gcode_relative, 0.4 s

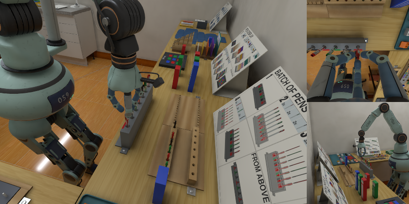R 400 -114 939, 0 0 -100, -51 -86 0, 17, tips 0 -17 146, 15 8 147, -14 8 146. Base. Camera 548 -459 1270, -15 77 -62, 97 24 6

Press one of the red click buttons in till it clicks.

G91 G1 X0.0 Y0.0 Z0.0 A0.0 B0.0 C0.0 S1.6
M100 (thumb) 0.0 6.5 0.1
M100 (index) -6.0 -3.4 -0.8
M100 (middle) 4.7 -2.5 0.1
